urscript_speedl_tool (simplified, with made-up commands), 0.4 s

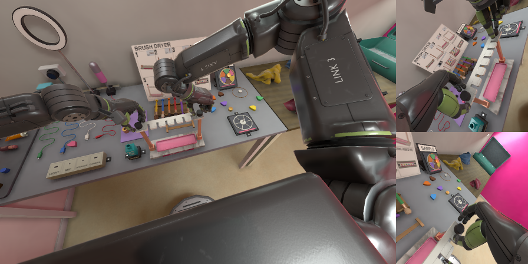R 6 398 367, 0 100 0, 88 0 48, 34, tips 15 22 124, 24 71 125, 6 71 125, -10 40 66, -21 39 60. L -229 398 300, -1 100 0, -34 0 -94, 35, tips 15 -22 124, 24 -72 126, 7 -71 125, -10 -40 66, -21 -38 59. Base. Head -16 56. Camera 625, 0 83 55, 100 0 0

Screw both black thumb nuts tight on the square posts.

right: speedl(in_tool([-0.003, 0.000, 0.001, 0.02, 0.01, -1.05]), a=5)
right: rq_move(165)
right: set_thumb([0.000, 0.000, 0.000])
right: set_index([0.000, 0.000, 0.000])
right: set_middle([0.000, 0.000, 0.000])
right: set_ring([0.000, 0.000, 0.000])
right: set_little([0.000, 0.000, 0.000])
left: speedl(in_tool([0.003, -0.003, 0.001, 0.01, 0.01, -1.07]), a=5)
left: rq_move(162)
left: set_thumb([0.000, 0.000, 0.000])
left: set_index([0.000, 0.000, 0.000])
left: set_middle([0.000, 0.000, 0.000])
left: set_ring([0.000, 0.000, 0.000])
left: set_little([0.000, 0.000, 0.000])
set_base([0.000, 0.000, 0.000])
set_head([0.00, 0.00])
